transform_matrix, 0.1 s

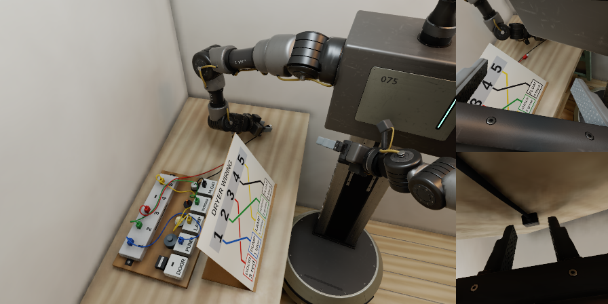R -162 -445 24, -68 42 -60, -52 -85 0, 42. L 187 -128 388, -52 -69 -50, -40 72 -57, 110. Base. Camera 807 -136 1058, -57 -30 -77, -40 91 -6
right matrix: 0.515 -0.519 -0.682 -0.162 -0.309 -0.855 0.417 -0.445 -0.799 -0.005 -0.601 0.024; gripper: 0.042
left matrix: -0.751 -0.400 -0.525 0.187 0.099 0.718 -0.689 -0.128 0.652 -0.570 -0.500 0.388; gripper: 0.110
base: 0.000 0.000 0.000

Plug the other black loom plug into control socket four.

right matrix: 0.518 -0.518 -0.681 -0.165 -0.310 -0.855 0.414 -0.442 -0.797 -0.003 -0.604 0.015
left matrix: -0.751 -0.400 -0.525 0.188 0.099 0.718 -0.689 -0.127 0.653 -0.570 -0.499 0.387
